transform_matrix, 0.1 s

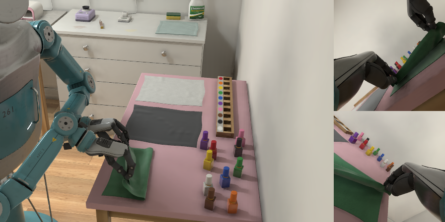R 528 -45 827, 36 3 -93, 93 9 36, 0, tips 14 46 122, 21 52 125, 4 53 124. L 456 142 795, 76 11 -64, -64 -10 -77, 0, tips 17 -33 124, 21 -46 124, 4 -42 123. Base. Camera 865 -872 1560, -22 83 -51, 96 27 3
right matrix: -0.096 0.929 0.357 0.528 0.995 0.089 0.034 -0.045 0.000 0.358 -0.934 0.827; gripper: 0.000; thumb: 0.014 0.046 0.122; index: 0.021 0.052 0.125; middle: 0.004 0.053 0.124
left matrix: 0.145 -0.635 0.759 0.456 -0.989 -0.096 0.109 0.142 0.004 -0.766 -0.642 0.795; gripper: 0.000; thumb: 0.017 -0.033 0.124; index: 0.021 -0.046 0.124; middle: 0.004 -0.042 0.123
base: 0.000 0.000 0.000

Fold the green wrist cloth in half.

right matrix: -0.062 0.880 0.471 0.519 0.998 0.057 0.025 -0.053 -0.005 0.472 -0.882 0.821; thumb: 0.020 0.077 0.104; index: 0.019 0.030 0.113; middle: 0.005 0.042 0.119
left matrix: 0.147 -0.635 0.758 0.455 -0.989 -0.095 0.113 0.143 0.000 -0.766 -0.643 0.795; thumb: 0.020 -0.069 0.106; index: 0.017 -0.022 0.110; middle: 0.006 -0.034 0.117
